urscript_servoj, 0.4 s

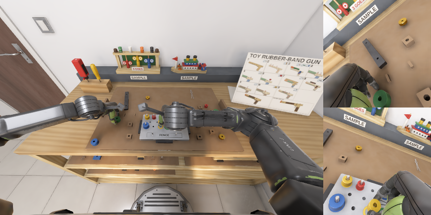R joints 71 23 -78 126 36 -102 106, 417 6 69, 7 26 -96, 98 -19 2, 9, tips 16 31 124, 15 63 125, 7 45 63, -10 43 56, -22 42 51. L joints 81 64 -90 123 -133 70 -109, 467 247 30, 0 0 -100, -100 -6 0, 26, tips 15 -18 124, 15 -76 125, 7 -43 74, -10 -40 66, -21 -39 60. Torso joints 363. Base. Head 0 46. Camera 103 2 492, 69 0 -72, 0 -100 0
servoj([1.2341, 0.3986, -1.3598, 2.1992, 0.6244, -1.7742, 1.8561]) # right
rq_move(232) # right
set_thumb([0.016, 0.031, 0.124]) # right
set_index([0.015, 0.063, 0.125]) # right
set_middle([0.007, 0.045, 0.063]) # right
set_ring([-0.010, 0.043, 0.056]) # right
set_little([-0.022, 0.042, 0.051]) # right
servoj([1.4081, 1.1153, -1.5742, 2.1455, -2.3190, 1.2235, -1.9072]) # left
rq_move(185) # left
set_thumb([0.015, -0.018, 0.124]) # left
set_index([0.015, -0.076, 0.125]) # left
set_middle([0.007, -0.043, 0.074]) # left
set_ring([-0.010, -0.040, 0.066]) # left
set_little([-0.021, -0.039, 0.060]) # left
set_torso([0.363])
set_base([0.000, 0.000, 0.0000])
set_head([0.0025, 0.8020])

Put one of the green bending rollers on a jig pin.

servoj([1.2323, 0.3985, -1.3616, 2.1999, 0.6223, -1.7738, 1.8572]) # right
rq_move(255) # right
set_thumb([0.019, 0.062, 0.111]) # right
set_index([0.021, 0.033, 0.111]) # right
set_little([-0.021, 0.041, 0.052]) # right
servoj([1.4044, 1.1160, -1.5762, 2.1456, -2.3240, 1.2203, -1.9058]) # left
rq_move(194) # left
set_thumb([0.015, -0.022, 0.125]) # left
set_index([0.015, -0.071, 0.125]) # left
set_middle([0.007, -0.044, 0.073]) # left
set_base([0.000, 0.000, -0.0002])
